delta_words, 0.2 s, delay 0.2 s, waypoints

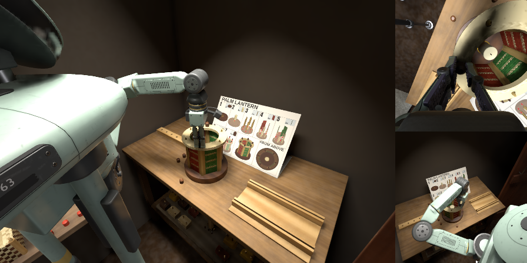R -16 413 597, 0 100 0, 20 0 98, 16. Base. Camera 631, -3 52 85, 100 7 0

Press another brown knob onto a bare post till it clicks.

R down 2 tipaway 0 close 16 B500500500
